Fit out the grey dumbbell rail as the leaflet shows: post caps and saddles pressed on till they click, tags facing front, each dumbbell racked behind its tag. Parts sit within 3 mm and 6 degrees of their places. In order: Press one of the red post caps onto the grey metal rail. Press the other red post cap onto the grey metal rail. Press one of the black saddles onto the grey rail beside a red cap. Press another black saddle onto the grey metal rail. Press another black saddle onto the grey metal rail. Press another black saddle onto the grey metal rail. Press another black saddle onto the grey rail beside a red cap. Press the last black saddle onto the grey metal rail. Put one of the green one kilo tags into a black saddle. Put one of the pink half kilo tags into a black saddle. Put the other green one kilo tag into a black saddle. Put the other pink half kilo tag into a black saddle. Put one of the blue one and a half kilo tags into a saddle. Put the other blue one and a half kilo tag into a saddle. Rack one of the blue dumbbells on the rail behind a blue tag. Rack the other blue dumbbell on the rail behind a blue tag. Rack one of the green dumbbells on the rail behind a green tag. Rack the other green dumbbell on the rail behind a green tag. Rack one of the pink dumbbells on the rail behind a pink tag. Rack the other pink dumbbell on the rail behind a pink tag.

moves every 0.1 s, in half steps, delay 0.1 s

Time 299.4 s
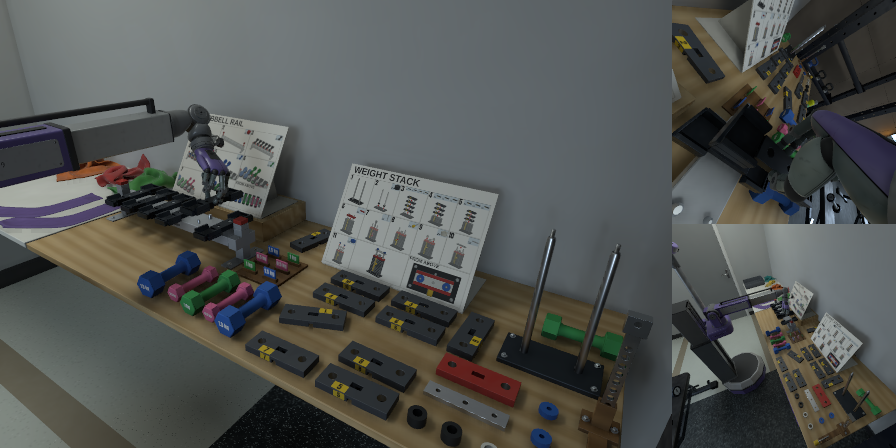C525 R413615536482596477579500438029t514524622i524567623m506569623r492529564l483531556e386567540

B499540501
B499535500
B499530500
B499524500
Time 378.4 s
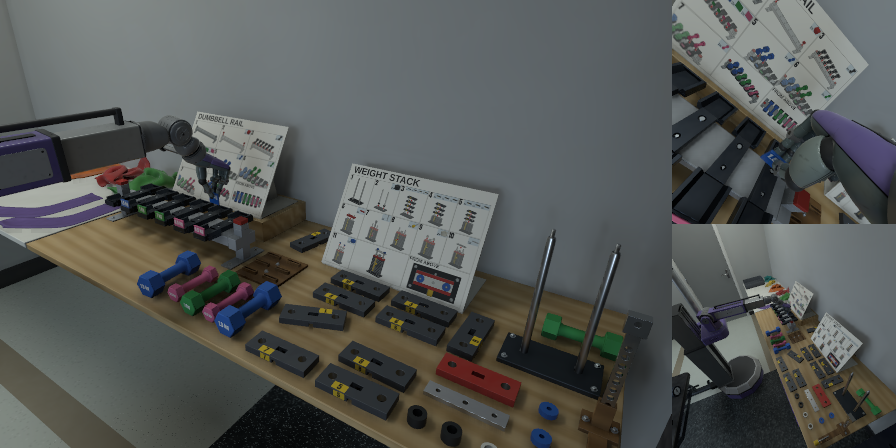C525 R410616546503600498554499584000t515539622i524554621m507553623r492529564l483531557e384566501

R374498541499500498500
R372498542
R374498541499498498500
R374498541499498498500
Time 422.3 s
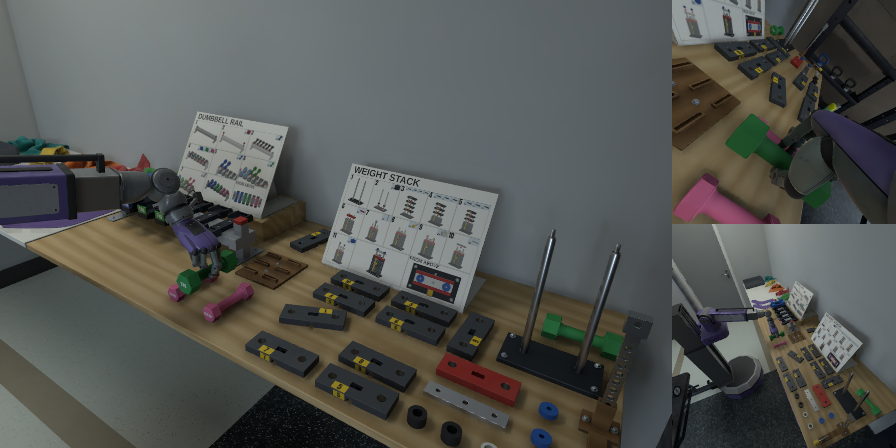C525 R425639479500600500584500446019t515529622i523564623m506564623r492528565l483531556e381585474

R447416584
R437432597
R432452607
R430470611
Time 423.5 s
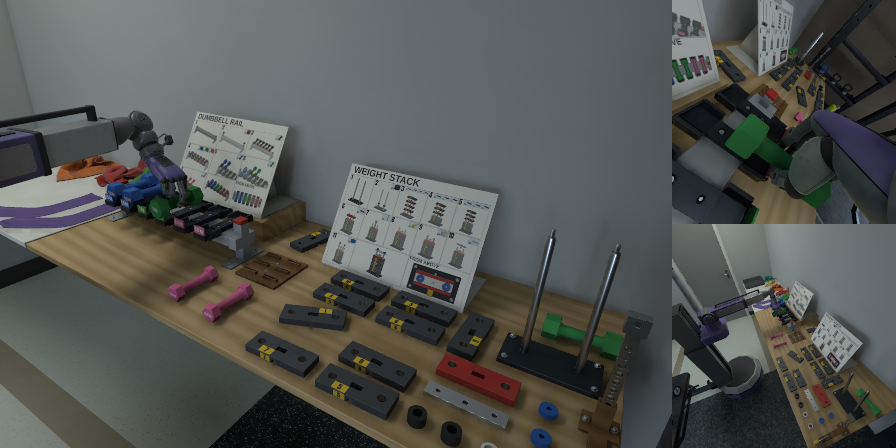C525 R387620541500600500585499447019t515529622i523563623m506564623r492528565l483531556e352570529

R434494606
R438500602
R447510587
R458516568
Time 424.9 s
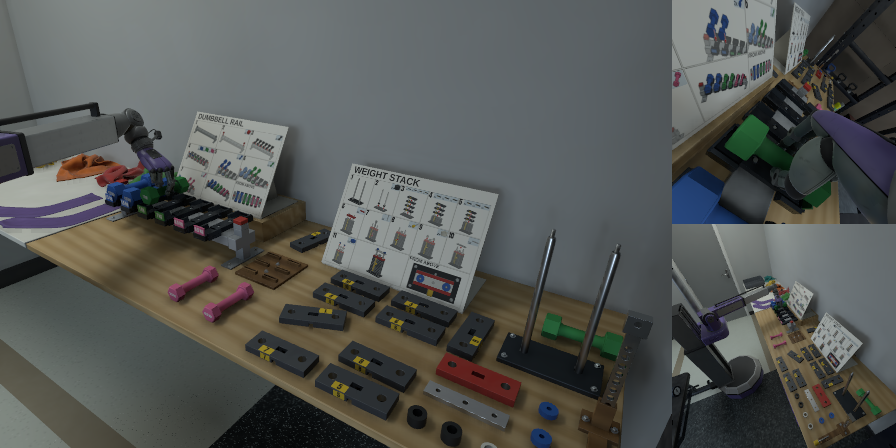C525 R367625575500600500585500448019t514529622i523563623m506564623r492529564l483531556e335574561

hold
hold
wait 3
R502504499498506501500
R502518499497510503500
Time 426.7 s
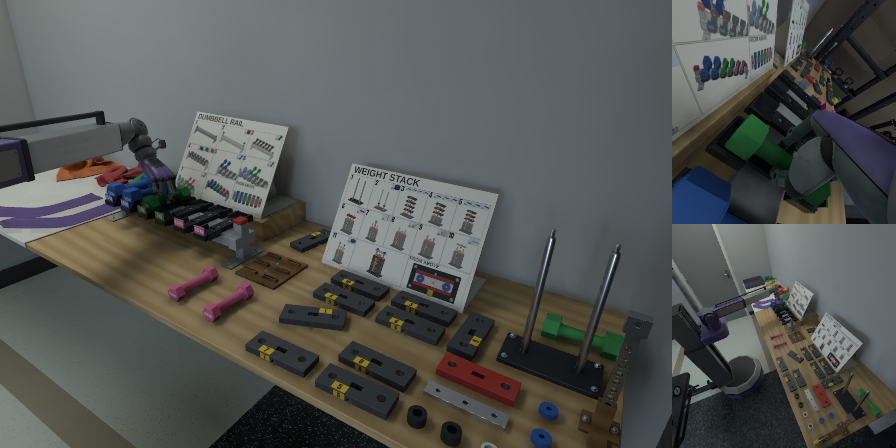C525 R367633574499600498583500444019t514529622i523563623m507564623r492529564l483531556e337581563

Ri500501500m500501500r499500500l499500500
Ri500501500r499500500l501500500
Rt500499500m501501500r500500501l501500500
Ri500501500m500502500r501500500
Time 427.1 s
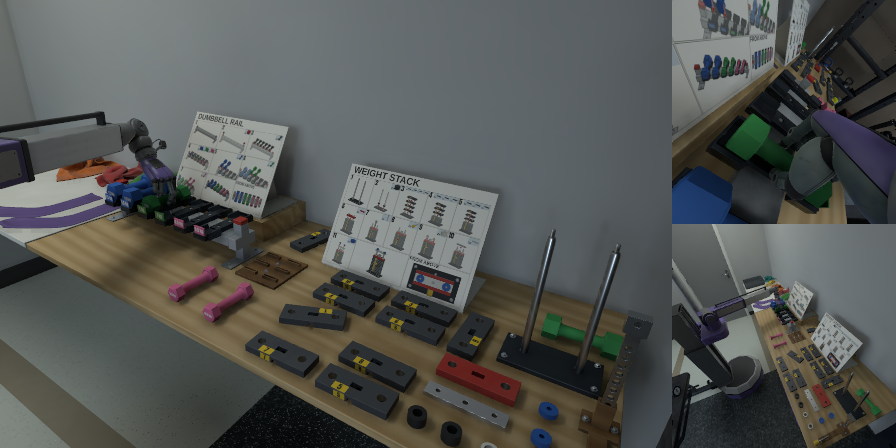C525 R367633575499600498583500444022t514528622i523564623m507565623r492529564l482531556e337581563

Rt500495500i500505500m500505500r500500501l500500501
Rt501493500i500509500m500509500r500500505l500499505
Rt501492500i500510500m500509500r499501510l500500509
Rt501495500l500501510
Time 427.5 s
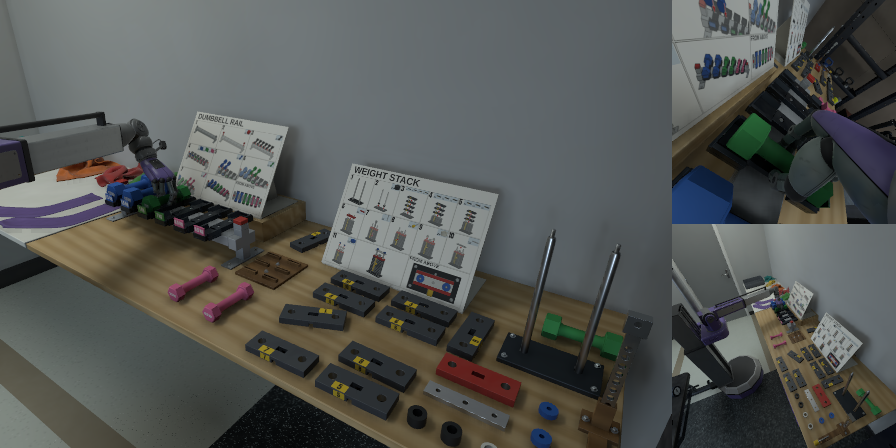C525 R367633575499600498583500444031t514524622i523569623m507570623r492529566l483531557e337581563

Rr499501506l500501505
R500496497t501500500i501500500m499500500r500501503l500501502
R500488497t500498500i500503500m500503500r500501503l500501502
R500478497
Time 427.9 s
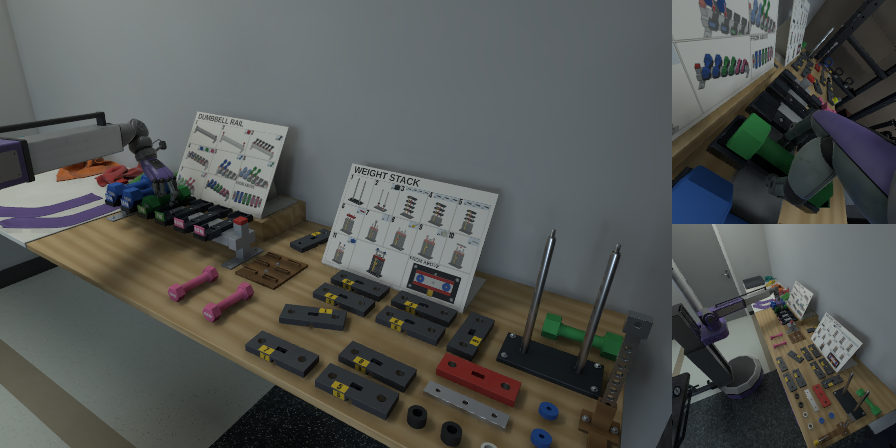C525 R367633575499600498583500444042t515519622i523576623m507576623r491530575l482531566e337581563

R503460495500498500500t500498500m500502500l500501505
R510444490i500501500
R522438479500494500500l500500502
R536442465500488500500l500500501
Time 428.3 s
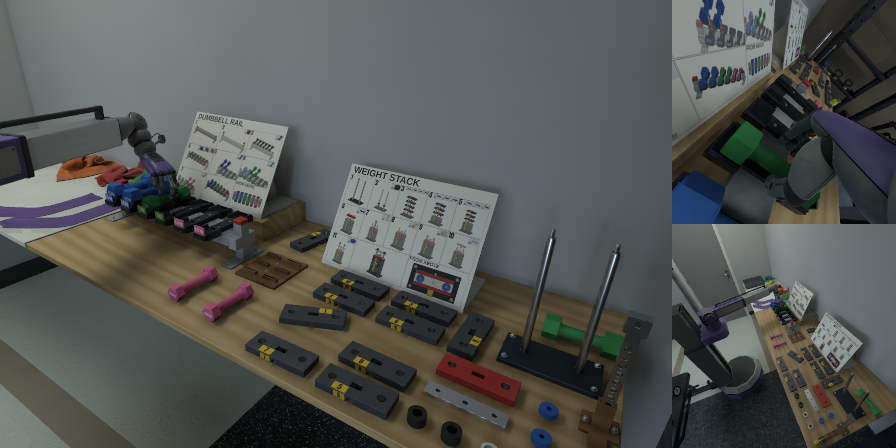C525 R368626574499600498583500445046t515517622i523578623m506578623r491531578l482532570e337575562

R555456450502482499500
R570474438502478499500
R584488426502474499500
R594494416502470499500
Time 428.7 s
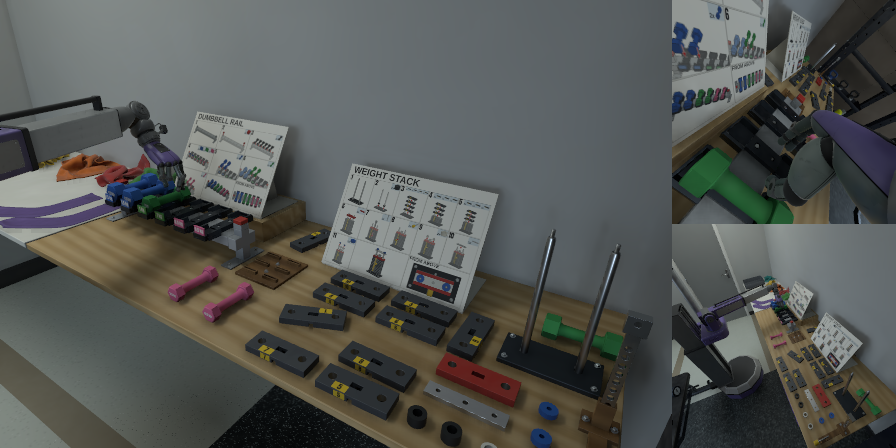C525 R378618565499600498589500454046t515517622i523578623m506578623r491531578l482532570e345568551

R597496413502468499500
R597498413502468499500
R597498413502470499500
R595500414502470499500
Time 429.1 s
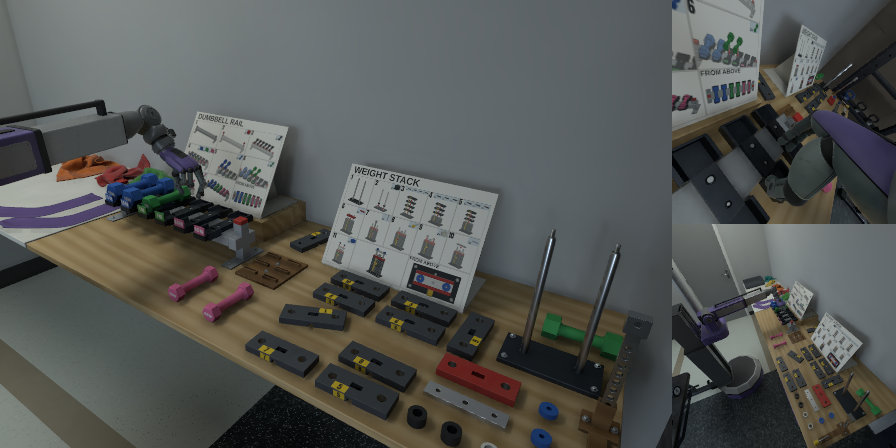C525 R397617549499600499597501475046t515517622i523578623m506578623r491531578l482532570e359567529

R592498417502470499500
R588498421502472499500
R575498434500476497500
R559500446500482497500
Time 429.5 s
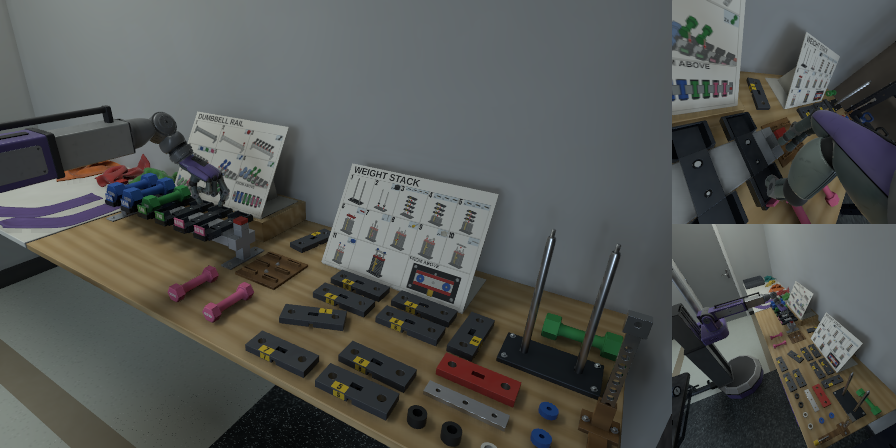C525 R416617532499600500600501496046t515517622i523578623m506578623r491531578l482532570e374567509

R539500463502488499500
R525498477502492499500
R511498488
hold
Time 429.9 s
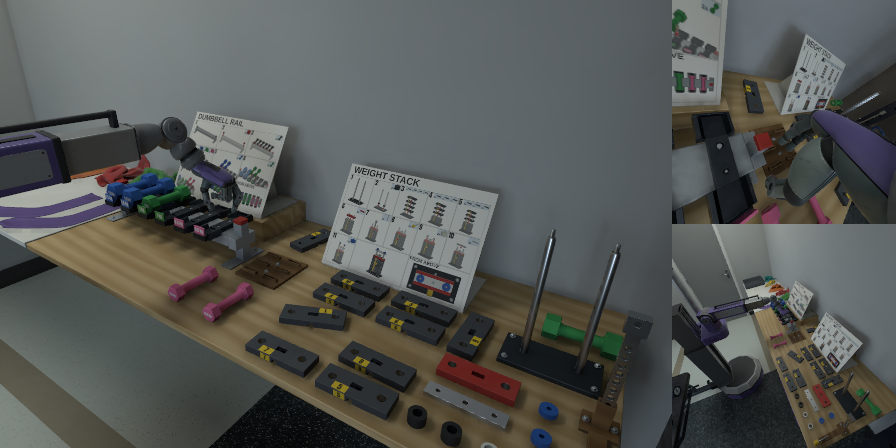C525 R425617524500600500600500506046t515517622i523578623m506578623r491531578l482532570e381568499

hold
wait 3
R497500500
hold
hold
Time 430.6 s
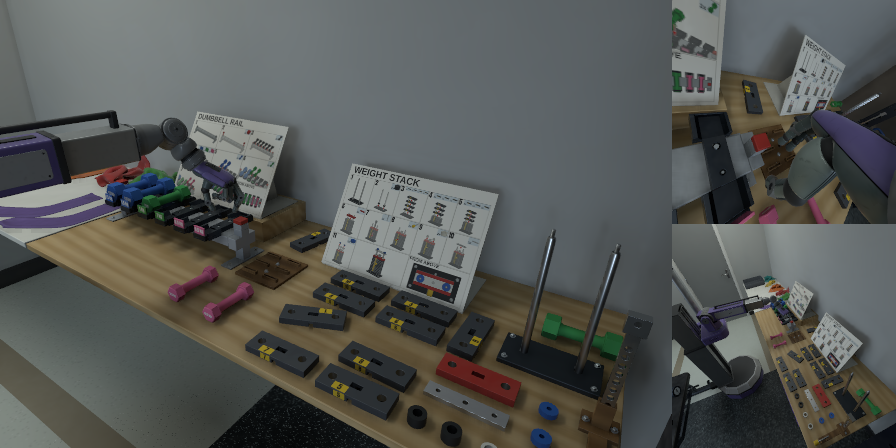C525 R426617524500600500600500506046t515517622i523578623m506578623r491531578l482532570e382568499

hold
B500498500
B501493500
B502486500
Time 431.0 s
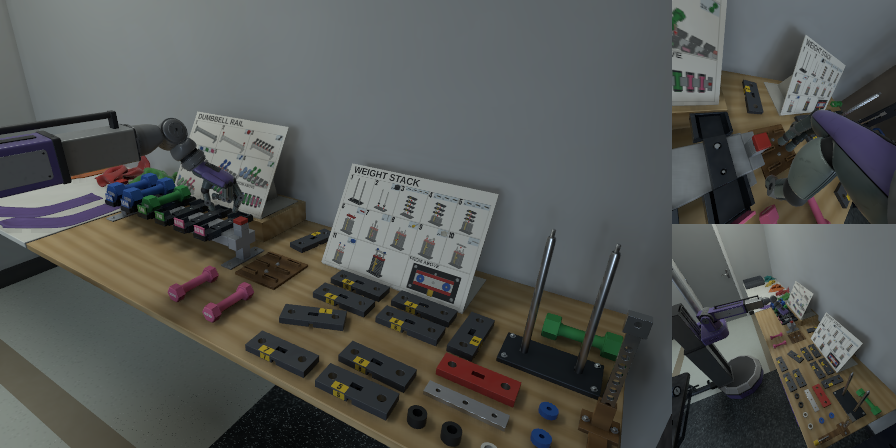C525 R426618523500600500600500506046t515517622i523578623m506578623r491531578l482532570e382568499

B503479500
B504471500
B505465500
B506457500
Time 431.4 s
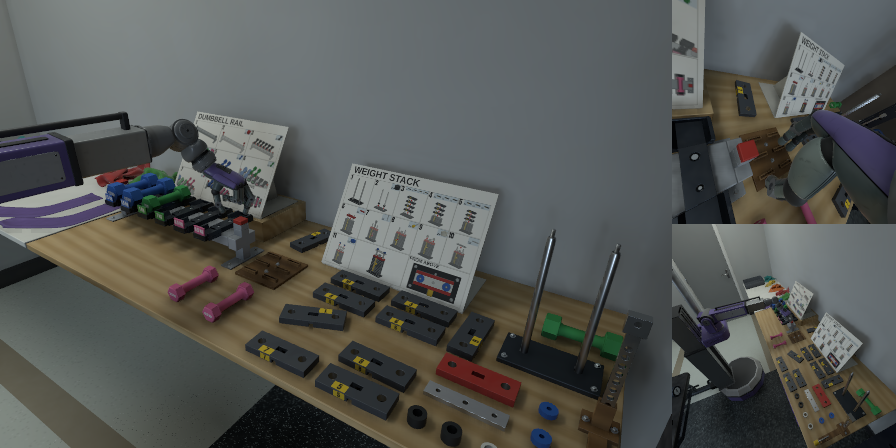C525 R435617520501600500600499506046t515517622i523578623m506578623r491531578l482532570e389568496

B507451500
B508446499
B508441499
B509436500
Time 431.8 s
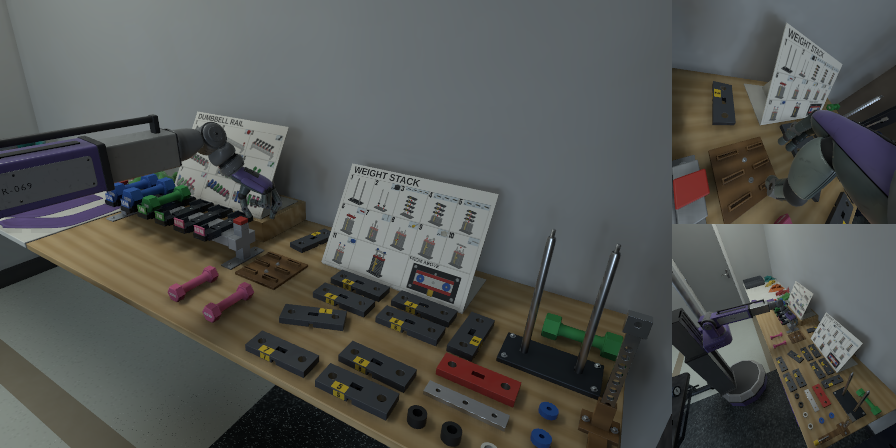C525 R455618513500600500600500506046t515517622i523578623m506578623r491531578l482532570e408568490

B509431500
B510429500
B510427500
B511426500
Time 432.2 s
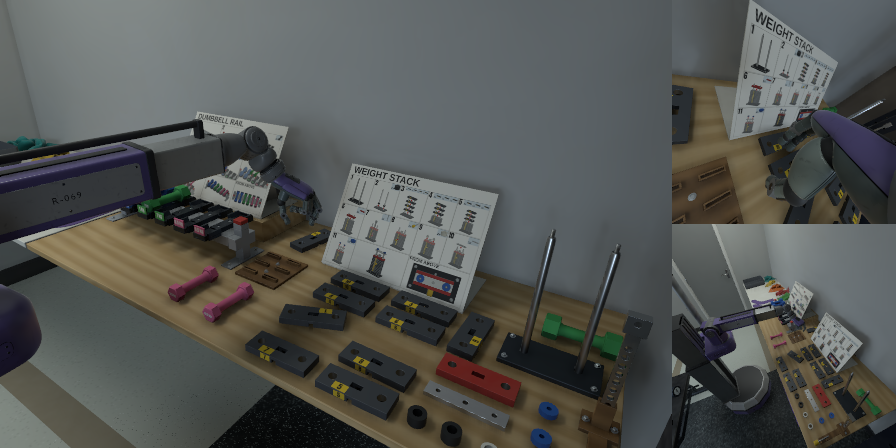C525 R482617504500600500600500506046t515517622i523578623m506578623r491531578l482532570e434568480

B510425499
B510425499
B510425500
B511426500
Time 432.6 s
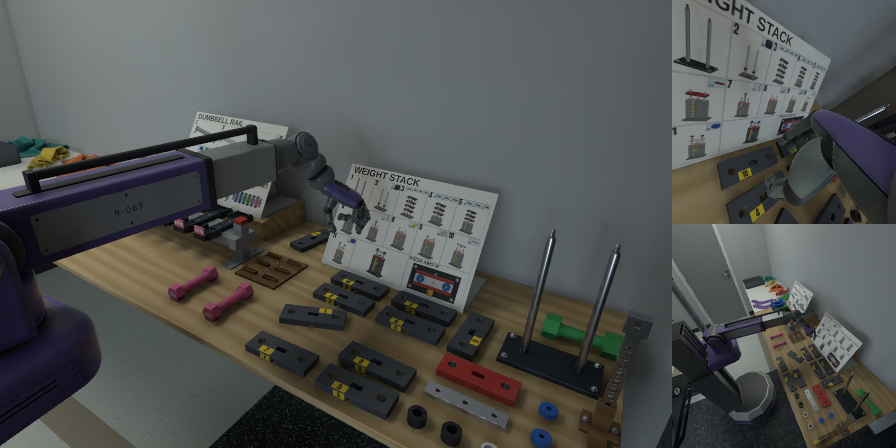C525 R512618494500600500600500506046t515517622i523578623m506578623r491531578l482532570e464568470

B510429500
B510433499
B509437499
B508441500
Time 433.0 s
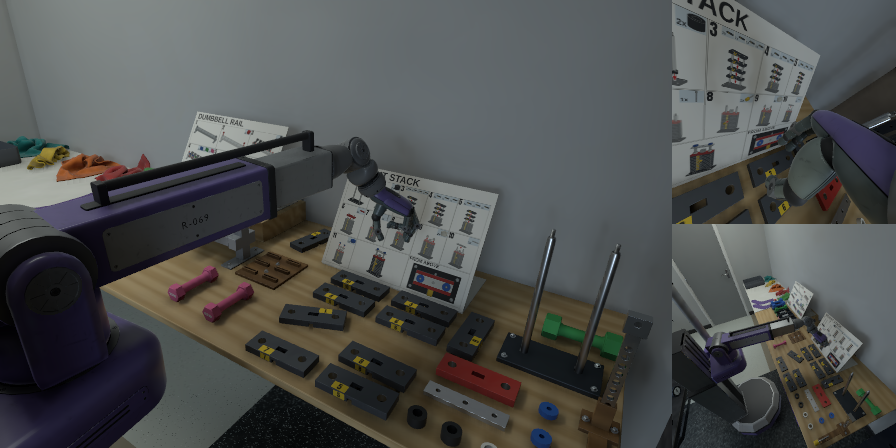C525 R540618484500600500600500506046t515517622i523578623m506578623r491531578l482532570e492568461

B507446500
B507452500
B506458500
B505465500
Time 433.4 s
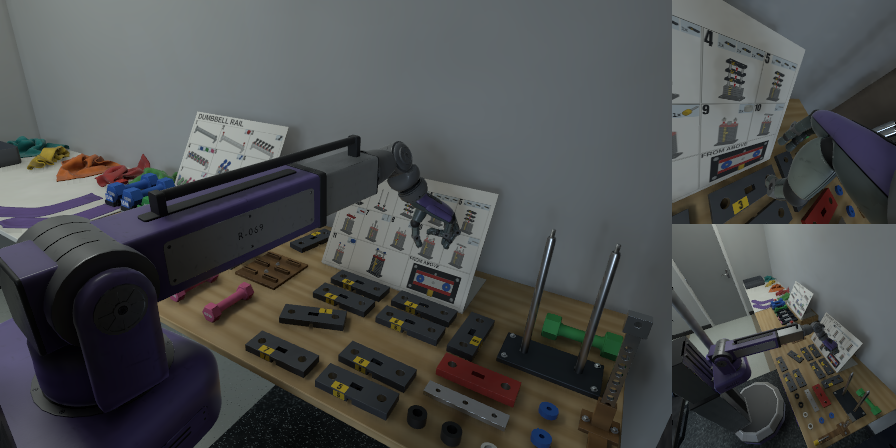C525 R560618477500600500600500506046t515517622i523578623m506578623r491531578l482532570e514568453

B504472500
B503480500
B502487500
hold
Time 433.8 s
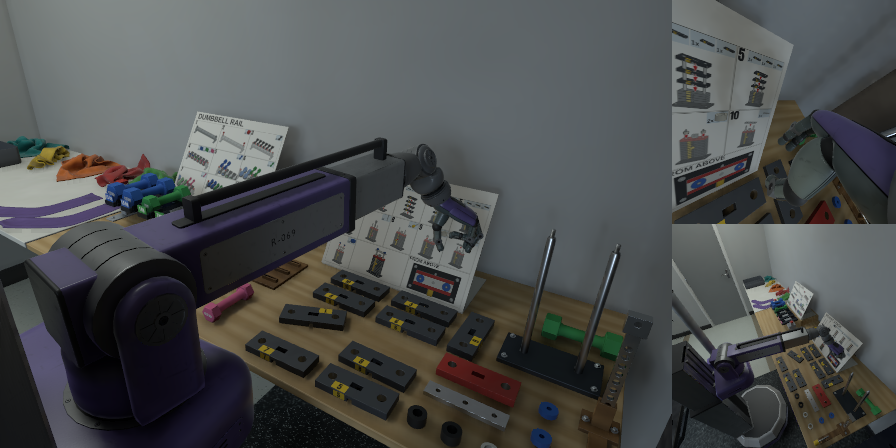C525 R570618473500600500600500506046t515517622i523578623m506578623r491531578l482532570e526568449

hold
hold
hold
hold
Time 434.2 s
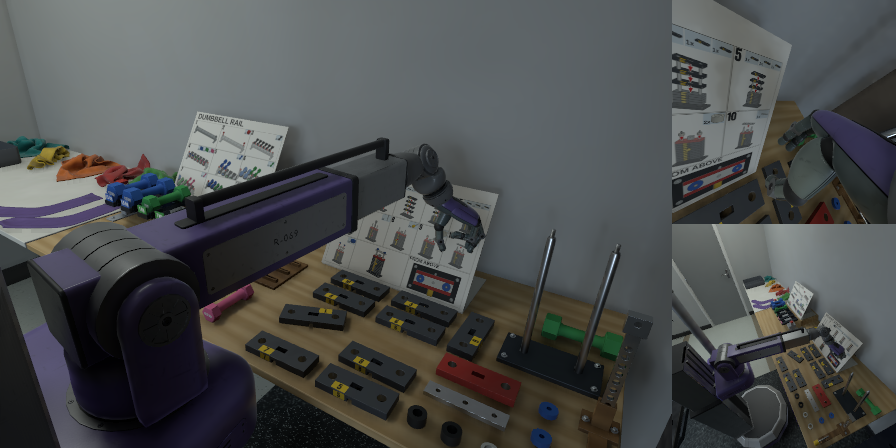C525 R571618473500600500600500506046t515517622i523578623m506578623r491531578l482532570e527568449

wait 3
R509498495497498500500
R521498491493494501500
R542500482484488500500
R561502474477480501500
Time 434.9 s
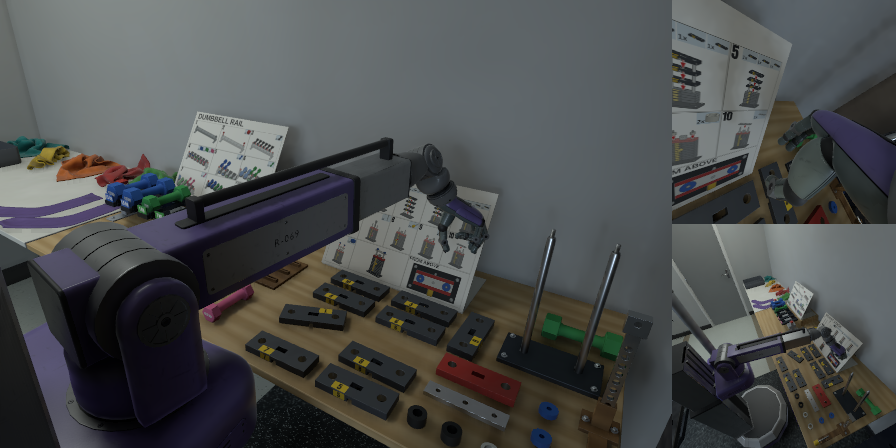C525 R574618472500600497600500509046t515517622i523578623m506578623r491531578l482532570e529568449

R585508465470474498500
R600518458463468496500
R611532453458466493500
R615544451457464491500
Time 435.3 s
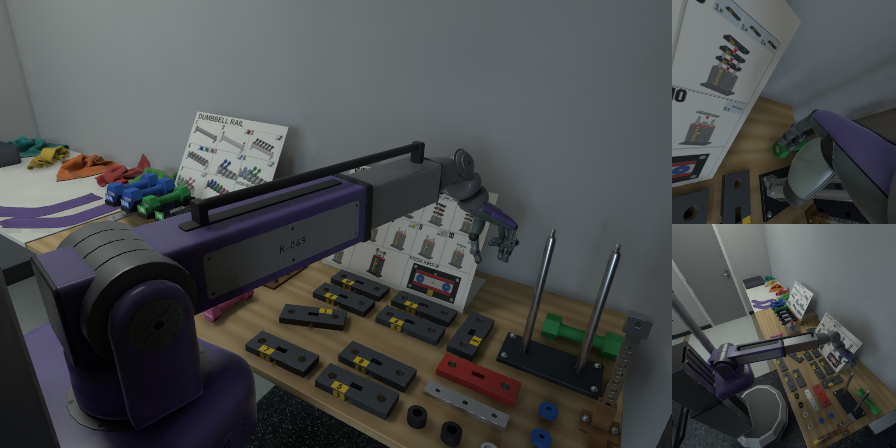C525 R591620464504597475596503527046t515517622i523578623m506578623r491531578l482532570e543569448

R618556448459462487500
R615562448459462484500
R610566449459464482500
R605564451464466481500
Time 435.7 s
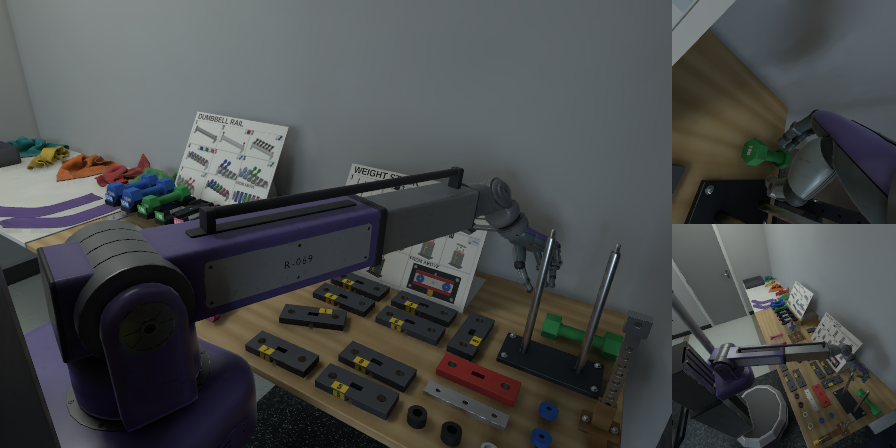C525 R616632453521584450586508550046t515517622i523578623m506578623r491531578l482532570e562581446

R590554458469470481500
R572544465476476483500
R548530476484482487500
R529518484491488492500
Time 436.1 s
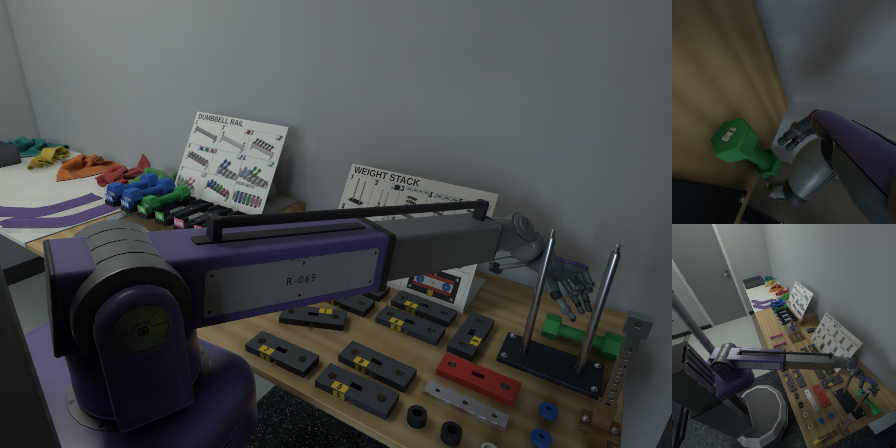C525 R634642445540570440577510563046t515517622i523578623m506578623r491531578l482532570e573596442

R512506493
hold
R499498498499500498500
hold
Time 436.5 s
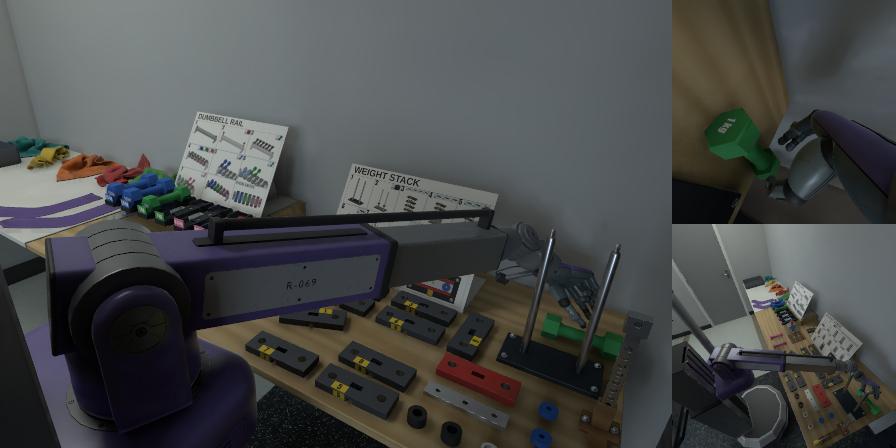C525 R637643443544567440575510566046t515517622i523578623m506578623r491531578l482532570e576600439

hold
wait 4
R493504498
R489512499
R492524499
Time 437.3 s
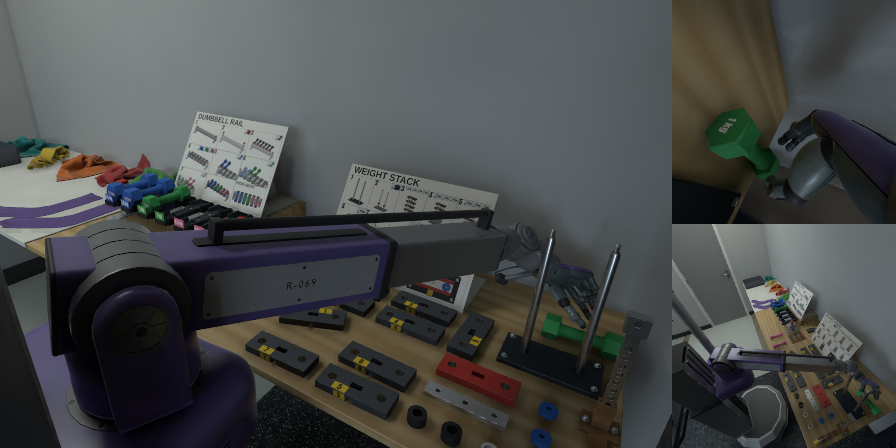C525 R637644443544566440575510566046t515517622i523578623m506578623r491531578l482532570e575600440

R496532498
R499538498
R500536500
R500530500
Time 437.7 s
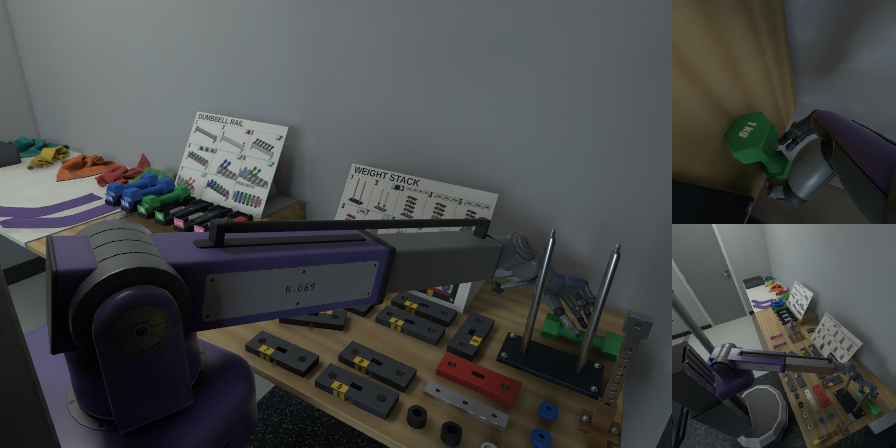C525 R636650443544566439575510566046t515517622i523578623m506578623r491531578l482532570e574606440

R499520498
hold
R499500498
hold
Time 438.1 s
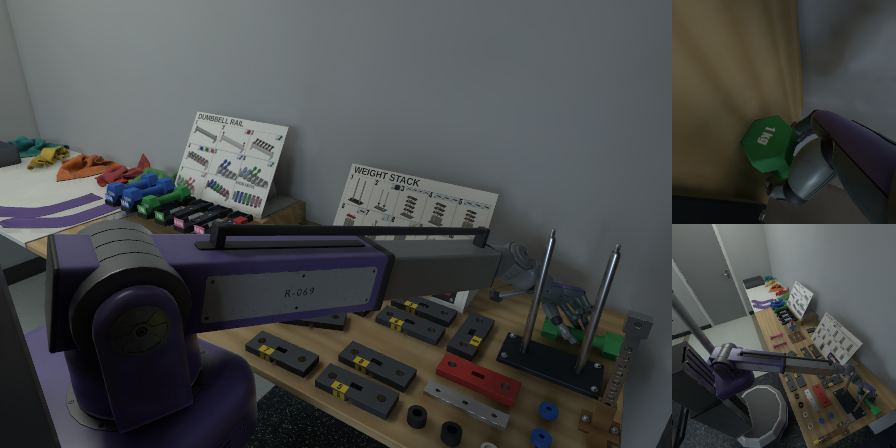C525 R636655443544566439575510566046t515517622i523578623m506578623r491531578l482532570e574610440

hold
R499500498t500503500i500496500m500496500
R499502498t500506500i500493500m500493500
Rt500510500i500490500m500490500
Rt500511500i500489500m500489500
Rt500510500i500489499m500489500
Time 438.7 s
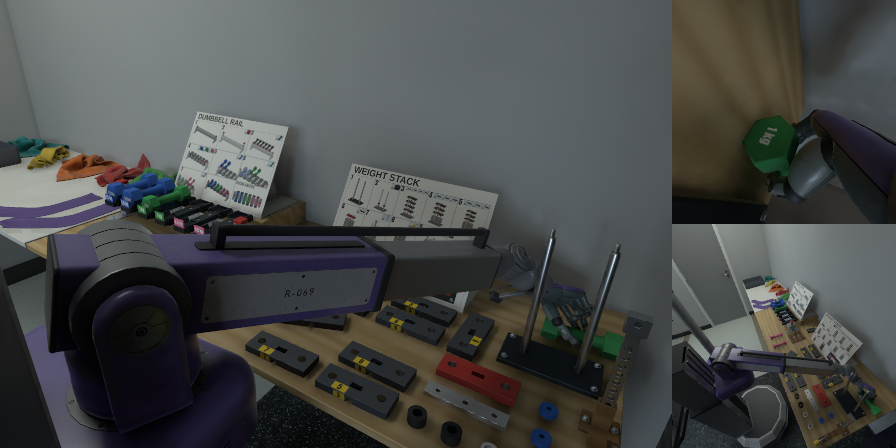C525 R636656443544566439575510566035t515522622i523572623m506572623r491531578l482532570e575610440

Rt500510500i500493500m500500499
Rt500499500m500498499
Rt501507497i500497499m500493497r500500498l500500499
Rt502514494i499493498m499487496r500499496l501499496
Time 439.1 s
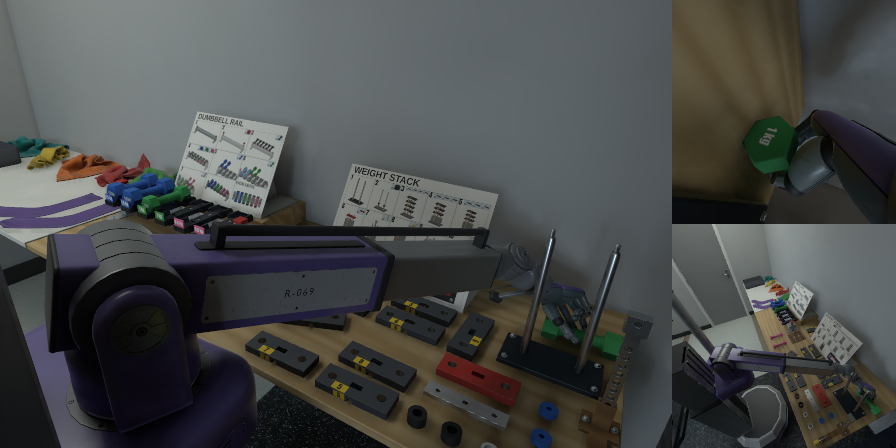C525 R636656443544566440575510566022t515529623i524563623m506570623r491531578l482532570e574610440

Rt502520492i498490497m499485495
Ri498492498r500499496l502499496
Rr500499496l502500496
Rr500499496l501500496
